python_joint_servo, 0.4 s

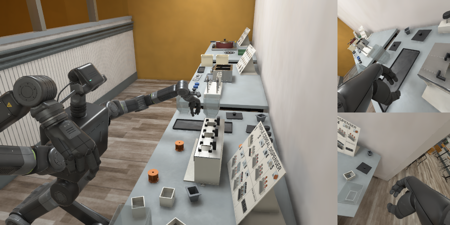R joints 29 122 21 99 116 -94 31, 349 -419 451, -11 4 -99, 96 -25 -12, 23, tips 15 28 124, 23 66 125, 6 66 125, -10 40 66, -22 39 59. L joints 39 74 -6 95 42 -98 61, 463 610 165, 0 0 -100, -44 -90 0, 22, tips 15 -28 124, 24 -66 125, 6 -65 125, -10 -40 67, -21 -39 60. Torso joints 168. Base. Camera 701 -876 831, -24 88 -40, 97 25 -4
right.servo_j([0.513, 2.137, 0.358, 1.724, 2.032, -1.638, 0.541])
right.gripper.move(0.023)
right.move_thumb(0.015, 0.028, 0.124)
right.move_index(0.023, 0.066, 0.125)
right.move_middle(0.006, 0.066, 0.125)
right.move_ring(-0.010, 0.040, 0.066)
right.move_little(-0.022, 0.039, 0.059)
left.servo_j([0.676, 1.286, -0.100, 1.655, 0.725, -1.713, 1.064])
left.gripper.move(0.022)
left.move_thumb(0.015, -0.028, 0.124)
left.move_index(0.024, -0.066, 0.125)
left.move_middle(0.006, -0.065, 0.125)
left.move_ring(-0.010, -0.040, 0.067)
left.move_little(-0.021, -0.039, 0.060)
torso.move(0.168)
base.move(0.000, 0.000, 0.000)

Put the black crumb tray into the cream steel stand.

right.move_thumb(0.015, 0.027, 0.124)
right.move_little(-0.022, 0.040, 0.059)
left.servo_j([0.863, 1.122, -0.262, 1.356, 0.470, -1.716, 1.185])
left.gripper.move(0.023)
left.move_thumb(0.015, -0.028, 0.125)
left.move_ring(-0.010, -0.040, 0.066)
